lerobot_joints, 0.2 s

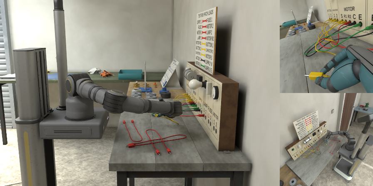R joints 51 97 78 85 -29 61 -21, 456 158 65, -65 54 -53, 64 77 0, 0, tips 13 28 104, 14 48 105, 5 34 54. Torso joints 562. Base. Camera 368 -1310 499, -2 98 -21, 100 1 0
{"j1.pos": 50.7, "j2.pos": 97.4, "j3.pos": 78.3, "j4.pos": 84.8, "j5.pos": -28.7, "j6.pos": 60.5, "j7.pos": -20.8, "grip.pos": 0, "thumb_x.pos": 13.4, "thumb_y.pos": 28.4, "thumb_z.pos": 104.0, "index_x.pos": 13.6, "index_y.pos": 47.9, "index_z.pos": 104.9, "middle_x.pos": 4.6, "middle_y.pos": 33.9, "middle_z.pos": 53.6, "t1.pos": 562.5, "forward.pos": 0.0, "left.pos": 0.0, "turn_left.pos": 0.0}

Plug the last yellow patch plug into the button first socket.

{"j1.pos": 54.2, "j2.pos": 94.3, "j3.pos": 76.8, "j4.pos": 96.3, "j5.pos": -30.2, "j6.pos": 40.8, "j7.pos": -10.4, "grip.pos": 0, "thumb_x.pos": 14.4, "thumb_y.pos": 41.3, "thumb_z.pos": 99.3, "index_x.pos": 15.5, "index_y.pos": 36.0, "index_z.pos": 100.2, "middle_x.pos": 4.2, "middle_y.pos": 34.1, "middle_z.pos": 54.2, "t1.pos": 563.9, "forward.pos": 0.0, "left.pos": 0.0, "turn_left.pos": 0.0}
